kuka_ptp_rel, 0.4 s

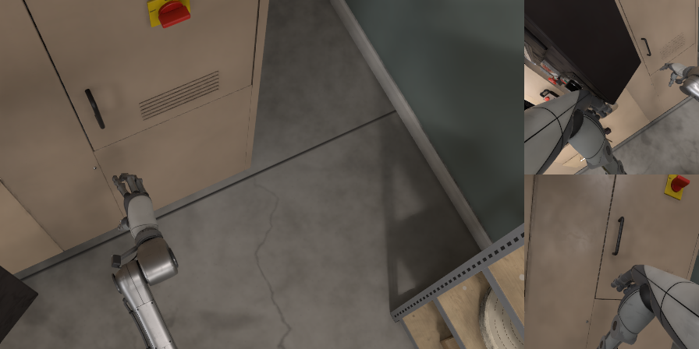R joints 5 13 7 112 11 -49 32, 653 -376 898, 57 27 -77, 80 -41 44, 104, tips 9 -10 133, 25 112 135, 6 113 135, -11 114 131. L joints 112 31 -56 127 -90 111 -62, 336 -30 1219, 0 0 -100, -100 0 0, 104, tips 9 10 133, 25 -112 135, 6 -113 135, -11 -113 131. Torso joints 749. Camera 72 -379 2569, 28 -20 -94, -45 -89 5

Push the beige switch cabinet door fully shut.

R: PTP_REL {A1 -1.81, A2 -0.07, A3 0.01, A4 2.08, A5 0.18, A6 -0.30, A7 0.01}
L: PTP_REL {A1 -0.01, A2 -0.02, A3 -0.03, A4 -0.06, A5 -0.04, A6 -0.01, A7 -0.06}
